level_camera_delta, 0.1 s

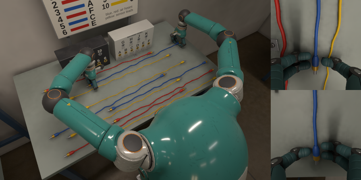R 326 851 974, 5 100 5, -56 -1 83, 20, tips 0 -19 129, 12 18 130, -12 18 130. L -228 850 602, -6 100 -6, 54 -2 -84, 20, tips 0 19 129, 12 -18 130, -12 -18 130. Base. Camera 850, 2 83 56, 100 -3 0

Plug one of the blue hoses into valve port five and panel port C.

R500503500500500500499t500501500i500498501m500498500 L500502500500500500499t500498500i500501501m500502500
